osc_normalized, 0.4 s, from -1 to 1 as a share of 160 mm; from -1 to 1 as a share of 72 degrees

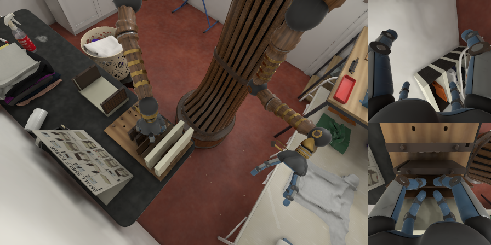R 658 111 879, 0 0 -100, -86 51 0, 34, tips 0 -26 179, 27 0 179, 0 27 179, -28 0 178. L 380 664 999, 81 14 -57, -40 -59 -70, 195, tips 0 110 179, 110 0 179, 0 -110 179, -110 0 179. Base. Camera 823 462 1803, -34 -29 -90, -80 60 10

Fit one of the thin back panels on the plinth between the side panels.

[-0.001, 0.001, -0.087, 0.006, 0.002, 0.000, 0.80, 0.000, 0.044, -0.012, -0.057, 0.000, -0.024, 0.000, -0.053, -0.017, 0.043, 0.000, -0.018, 0.000, 0.000, 0.000, 0.000, 0.000, 0.000, -1.00, 0.000, 0.000, 0.000, 0.000, 0.000, 0.000, 0.000, 0.000, 0.000, 0.000, 0.000, 0.000, 0.000, 0.000, 0.000]
